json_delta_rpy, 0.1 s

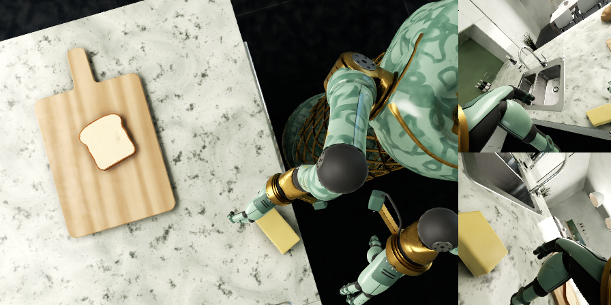R 362 -229 973, 2 -23 -97, 94 -34 10, 76, tips 13 -5 105, 18 84 105, 3 84 105. L 359 -36 1243, 0 0 -100, -100 0 0, 81, tips 13 10 103, 18 -89 104, 3 -89 105. Camera 338 -295 2053, -5 -3 -100, -48 88 0

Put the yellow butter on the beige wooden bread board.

{"right": {"position": {"x": 1.8, "y": 7.4, "z": -0.5}, "rotation": {"roll": 1.7, "pitch": -0.8, "yaw": 0.0}}}
